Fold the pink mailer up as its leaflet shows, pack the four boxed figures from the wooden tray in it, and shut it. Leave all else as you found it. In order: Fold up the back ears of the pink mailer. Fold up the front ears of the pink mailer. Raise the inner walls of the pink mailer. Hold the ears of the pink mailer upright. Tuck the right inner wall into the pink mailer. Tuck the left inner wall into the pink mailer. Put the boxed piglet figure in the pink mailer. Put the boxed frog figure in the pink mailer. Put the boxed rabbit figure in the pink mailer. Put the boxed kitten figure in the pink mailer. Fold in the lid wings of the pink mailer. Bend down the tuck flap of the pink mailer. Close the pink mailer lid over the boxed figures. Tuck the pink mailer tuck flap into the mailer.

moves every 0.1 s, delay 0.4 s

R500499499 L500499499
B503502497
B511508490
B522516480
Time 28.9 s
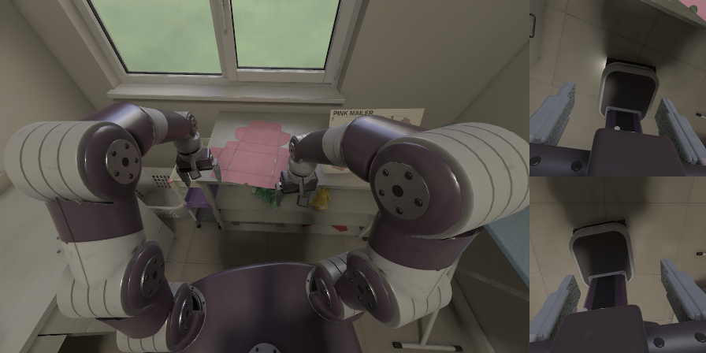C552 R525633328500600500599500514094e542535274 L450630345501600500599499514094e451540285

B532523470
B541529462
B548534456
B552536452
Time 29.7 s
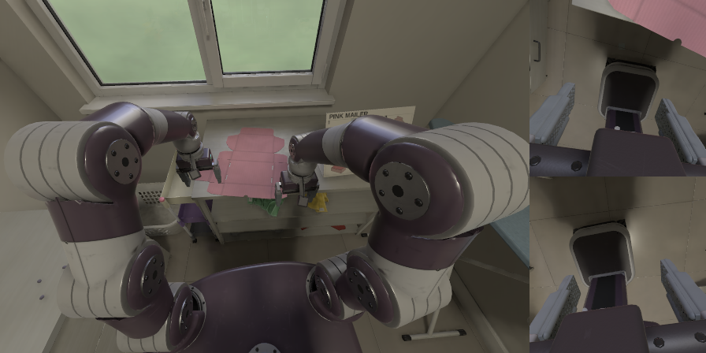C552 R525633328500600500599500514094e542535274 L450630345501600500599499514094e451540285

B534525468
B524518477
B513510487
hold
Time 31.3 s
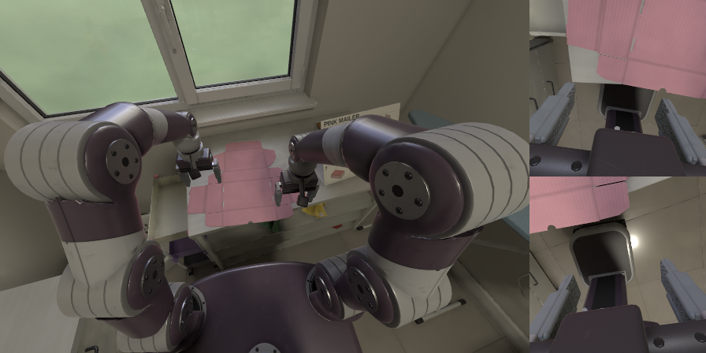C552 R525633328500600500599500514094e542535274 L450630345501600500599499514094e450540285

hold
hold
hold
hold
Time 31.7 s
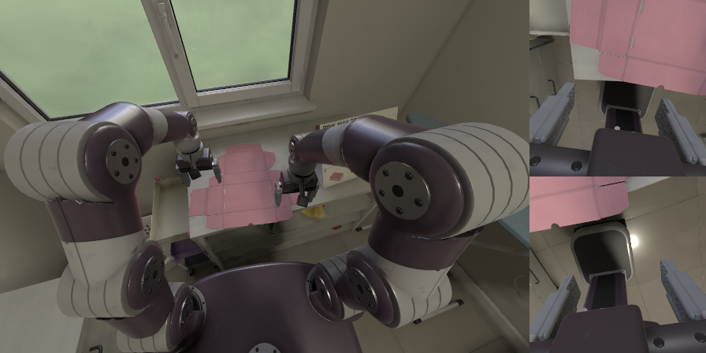C552 R525634328500600500599500514094e542535274 L450630345501600500599499514094e450540285

R498502519500500501500 L497509519502500499500
R495507540 L493521540504500498500
R492514557500500502500 L489535556503501497500
R491519564501501503500 L488544560502501497500
R492524564502501503500 L490550555501501497500
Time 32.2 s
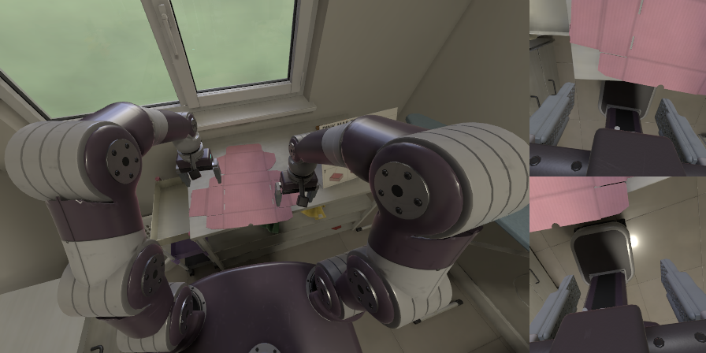C552 R525634328500600500599500514094e542535274 L450631345501600500599499514094e450540285

R493527559502500503500 L492553546501501497500
R493529555502500503500 L493559538502500498500
R493531553502501503500 L494563533502500499500
R493535550 L496558525
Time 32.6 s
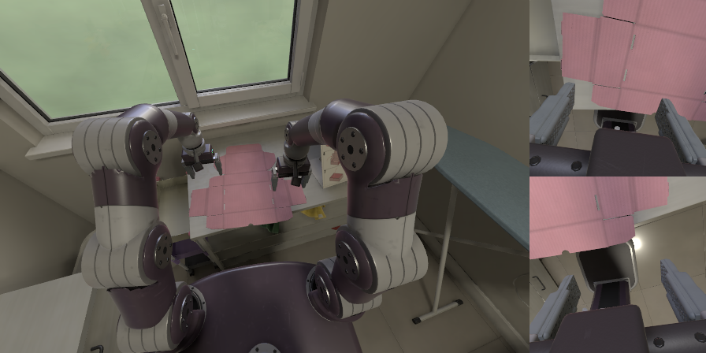C552 R522639349497600499599503514094e537540294 L446643365504600503599495514094e448552303

R494539547502500502500 L497547516
R495544543 L499527507
R495547539 L500509502
R496545532
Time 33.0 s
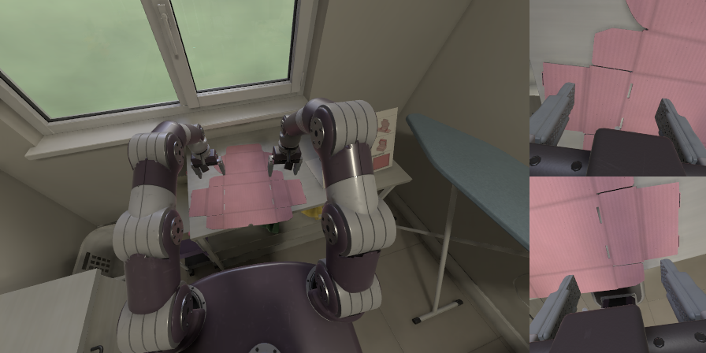C552 R519653375493600500599507513094e534558320 L443670383508600503599492513094e444581324

R497538523 L500499499
R499522512
R500507504
hold
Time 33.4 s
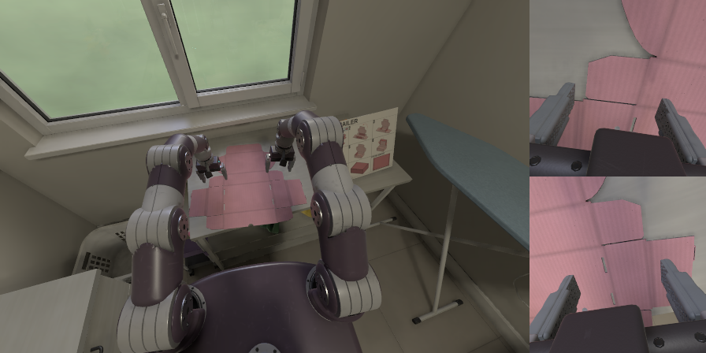C552 R517670390492600500599508513094e532573332 L442680386508600504599492513094e444587326

R500499499
hold
hold
hold
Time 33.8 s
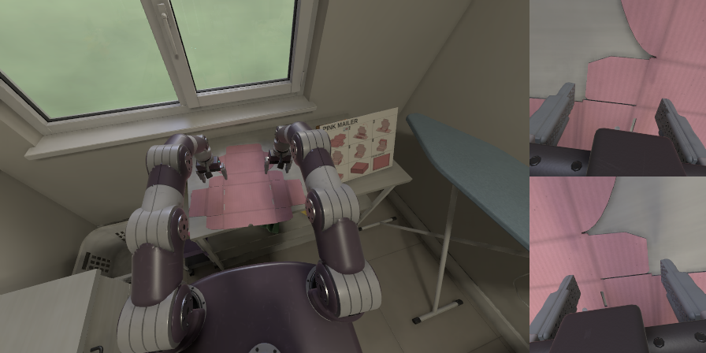C552 R516680397492600501599508513094e532585337 L442680386507600504599492513094e444586326

hold
L500498498
hold
hold
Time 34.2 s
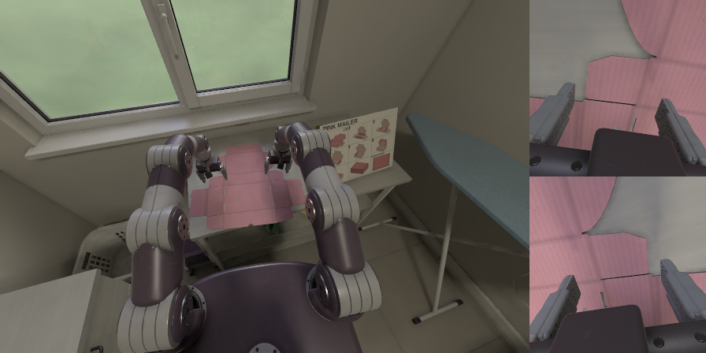C552 R516680397492600502599508513094e532585337 L442680386507600504599492513094e444587326

hold
R500505499 L501506500
R499516498 L501517500
R499522498 L501523500
R499520499 L501521499
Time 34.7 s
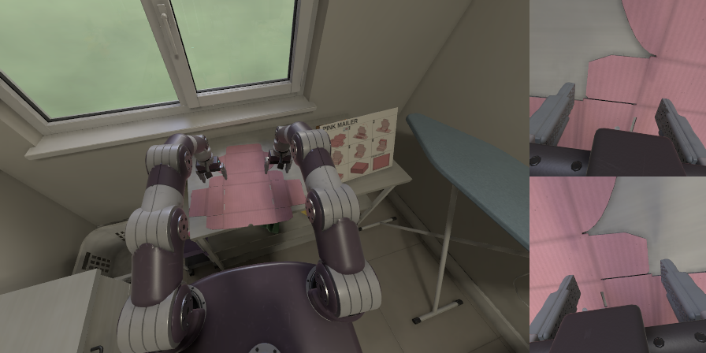C552 R516680397492600502599508513094e532585337 L442680386507600504599492513094e444586326

R499512499 L501513499
R499506498 L501508499
R499503500 L501505499
R500503500 L501503499
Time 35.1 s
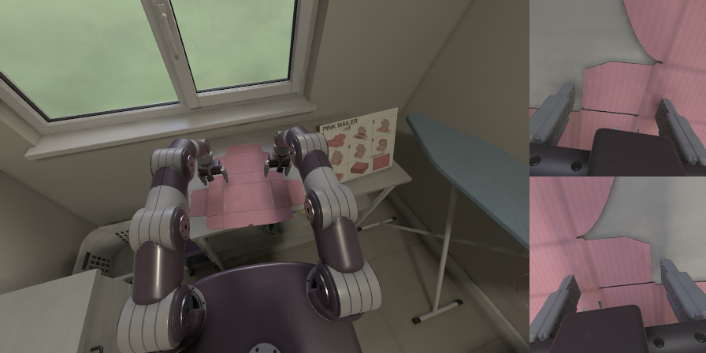C552 R516688397492600502599508513094e531590339 L442687387507600504599492513094e444592327

R498503500 L502502499
R496502500 L505502500501500498500
R492501499 L509502500
R489501498 L512501500
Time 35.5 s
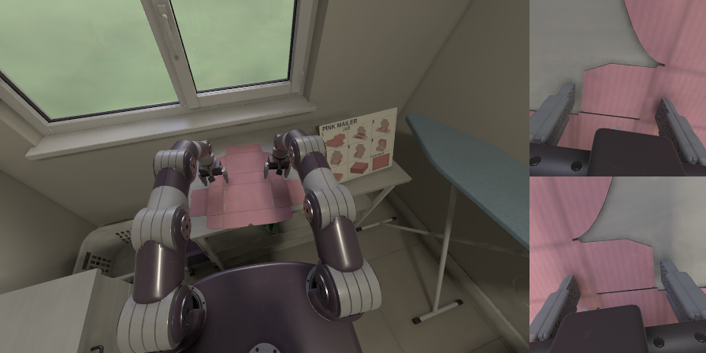C552 R516689397492600502599508513094e531591340 L442688387505600504599494513094e444593328

R491500498 L511501500
R493500498
hold
hold
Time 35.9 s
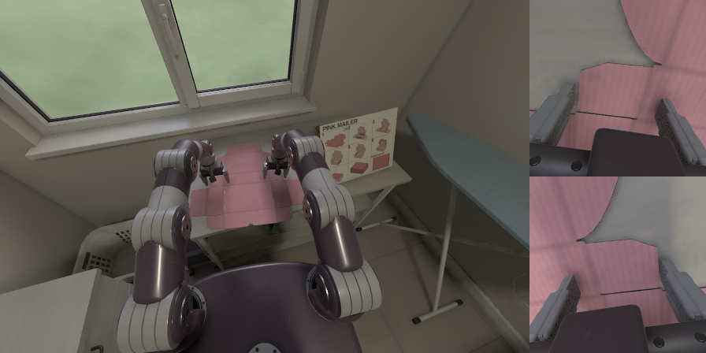C552 R514690397493600502599506513094e529592340 L444688387505600504599495513094e446592328

R495497498 L507497500
R496494498 L506493500
R495491498 L506490500
R494489498501500502500 L506488500501500497500
R493486498 L508485500
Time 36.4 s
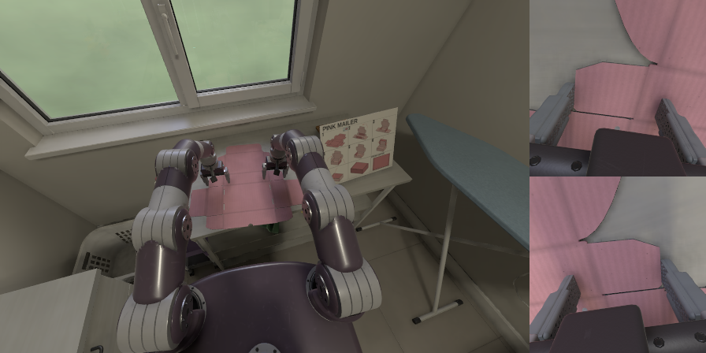C552 R514690396494600502599506513094e529591339 L444688387504600504599495513094e446592328

R490482497501500502500 L510482500502500498500
R487480497501500503500 L514480501
R487482497502500503500 L514481501502500497500
R500494498503500505500 L501492499504500495500
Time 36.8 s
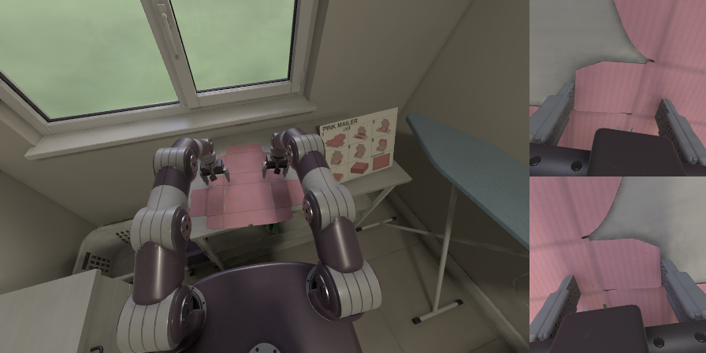C552 R514686396494600503599506513094e529588338 L445684387505600504599494513094e446589327

R514507500504499508500 L486506497506500494500
R518518501504499509500 L482519496507500493500
R512523501504500508500 L488523497506501493500
R500517499503500505500 L499517497504501496500
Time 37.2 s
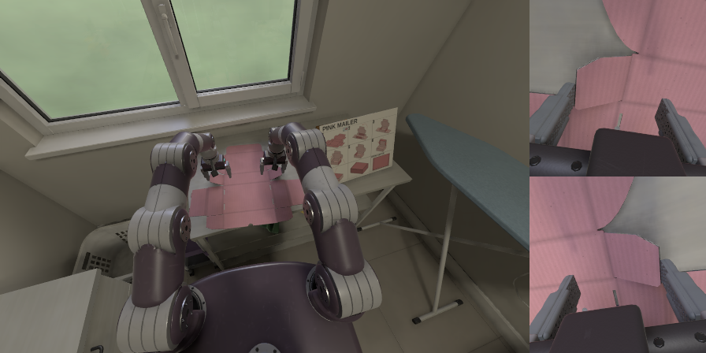C552 R510679396493600505599506514094e528583336 L448677388505600506599494513094e448584326

R491504498 L509504500502500498500
R488488497501499503500 L513489500501500497500
R488479496500499506500 L513479500501501495500
R482474495499499506500 L519474501501501495500
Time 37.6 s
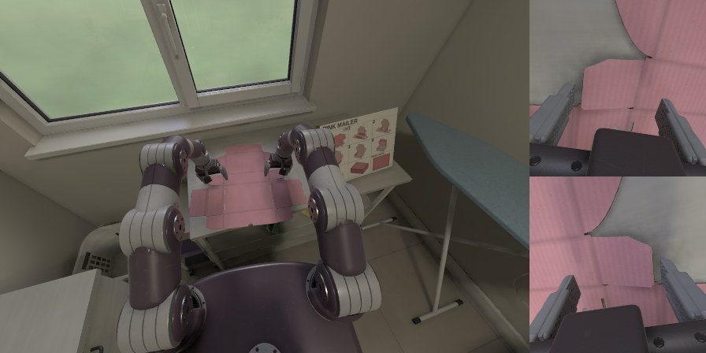C552 R516687396482598510597516515094e534585337 L442684387515598515598483511094e441585324

R475476495499500504470 L526475503500501496470
R472481495 L528481504500500498500
R471489495499499502460 L528489503500500498460
R471500496499498506460 L528501503501501494476
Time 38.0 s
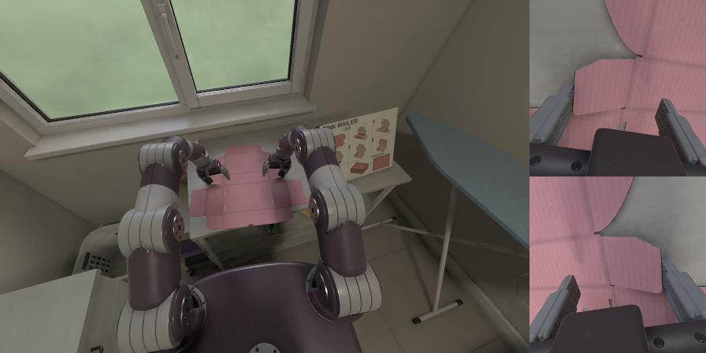C552 R511682396477597511596522516094e533580335 L447679387520597517597479510094e443581323

R472510496499498511460 L529510503502502489487
R478519497499499512500 L522519502502502488500
R486523498499499511466 L514523501501501489500
R492519498499499507500 L507519500501501493500
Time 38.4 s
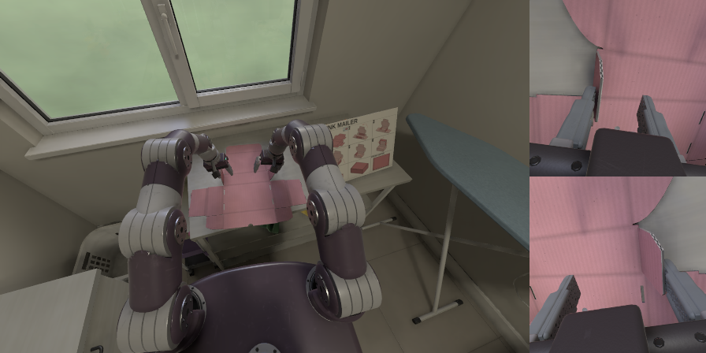C552 R500675394473596510595525517094e528579333 L459673389523596517596475510040e448579323

R496512499 L504513499
R498505499 L502505499
R500499498 L500499498
R504482499500500498500 L496484498500499502500
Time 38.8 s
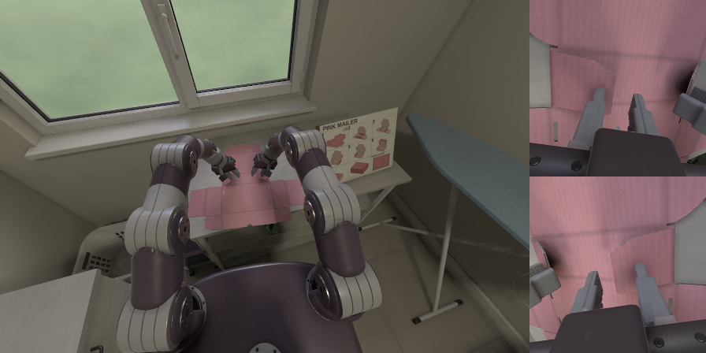C552 R492684393459591507590539518030e528587336 L467681390538591518592461507030e448587325

R510466500501501495504 L491466498499499505504
R515456501502502490500 L486455498499499509500
R518459497501502486526 L483458493497498513526
R523474479496501485500 L483473475493498514500
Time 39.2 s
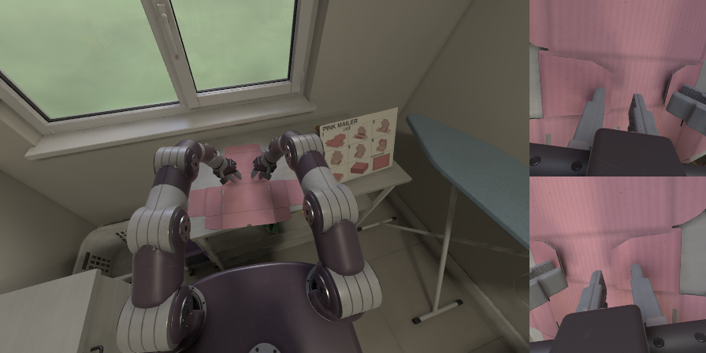C552 R491685393458591507590540518030e528586336 L467682390538591518591460506030e448586325

R528490459492501486517 L484490454489499512517
R531499448490501488500 L484499442488500509500
R532502446491501490513 L484501439488500507513
R533508447492500492500 L483507441490500506500
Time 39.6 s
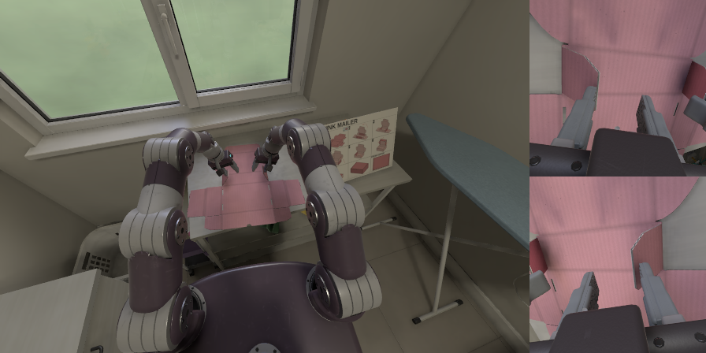C552 R497669392472596509595526517060e528573330 L462666388525595516596473510060e449573320

R533515448494500493504 L483514442492500505504
R529521449496500495500 L485520443495500504500
R525524451498500496500 L489523446497500503500
R518524459501500498500 L494524456500500502500
